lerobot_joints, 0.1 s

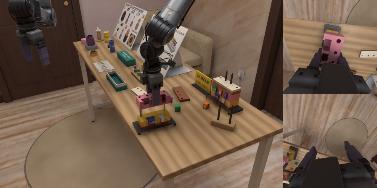R joints 12 -7 -42 100 8 -114 35, 390 43 1110, 0 0 -100, 0 -100 0, 94. L joints -37 70 -4 106 -51 -27 51, 214 476 956, 0 0 -100, -63 -78 0, 49. Torso joints 678. Base. Camera 937 906 1481, -71 -48 -51, -53 84 -5
{"right_j1.pos": 12.5, "right_j2.pos": -6.8, "right_j3.pos": -42.2, "right_j4.pos": 100.3, "right_j5.pos": 8.3, "right_j6.pos": -114.2, "right_j7.pos": 34.9, "right_grip.pos": 100, "left_j1.pos": -37.4, "left_j2.pos": 69.8, "left_j3.pos": -4.4, "left_j4.pos": 106.0, "left_j5.pos": -51.0, "left_j6.pos": -26.6, "left_j7.pos": 51.3, "left_grip.pos": 53, "t1.pos": 678.1, "forward.pos": 0.0, "left.pos": 0.0, "turn_left.pos": 0.0}

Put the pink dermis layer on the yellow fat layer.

{"right_j1.pos": 12.5, "right_j2.pos": -6.8, "right_j3.pos": -42.2, "right_j4.pos": 100.2, "right_j5.pos": 8.3, "right_j6.pos": -114.2, "right_j7.pos": 34.9, "right_grip.pos": 100, "left_j1.pos": -36.7, "left_j2.pos": 69.3, "left_j3.pos": -5.0, "left_j4.pos": 105.5, "left_j5.pos": -50.9, "left_j6.pos": -26.8, "left_j7.pos": 50.7, "left_grip.pos": 40, "t1.pos": 678.2, "forward.pos": 0.2, "left.pos": -0.1, "turn_left.pos": 0.0}
